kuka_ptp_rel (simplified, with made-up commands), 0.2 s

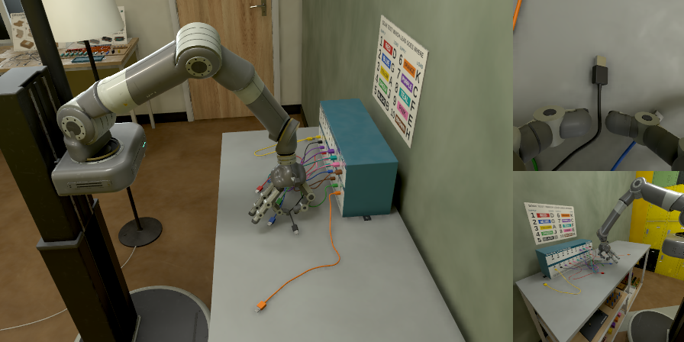R joints 16 57 30 100 130 -54 61, 617 1 41, 5 -26 -96, -99 -16 -1, 12, tips 0 -19 157, 30 124 157, 0 16 160, -30 125 157. Torso joints 890. Base. Camera 509 -1015 893, 0 83 -55, 100 -4 -5

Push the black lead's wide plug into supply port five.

PTP_REL {A1 -0.01, A2 1.59, A3 -0.16, A4 -1.45, A5 0.89, A6 -0.41, A7 -0.75}
GRIP(12.0)
